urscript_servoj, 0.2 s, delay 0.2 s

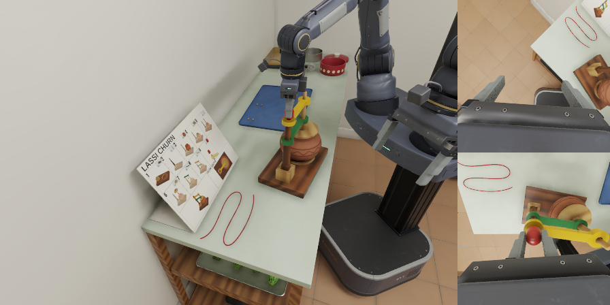R joints -45 43 -35 77 4 72 51, 508 -54 328, 0 0 -100, -58 -81 0, 29. L joints -12 1 -16 104 -21 54 2, 447 309 383, 34 0 -94, 0 -100 0, 110. Torso joints 567. Base. Camera 889 613 781, -19 -76 -63, -95 31 -9
servoj([-0.7933, 0.7436, -0.6132, 1.3464, 0.0672, 1.2586, 0.8907]) # right
rq_move(189) # right
servoj([-0.2140, 0.0215, -0.2822, 1.8109, -0.3697, 0.9492, 0.0302]) # left
rq_move(0) # left
set_torso([0.567])
set_base([0.000, 0.000, 0.0000])

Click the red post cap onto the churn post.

servoj([-0.7757, 0.7707, -0.6028, 1.3956, 0.0741, 1.1777, 0.8837]) # right
rq_move(255) # right
servoj([-0.2136, 0.0257, -0.2824, 1.8068, -0.3680, 0.9499, 0.0291]) # left
set_base([0.000, 0.000, 0.0002])
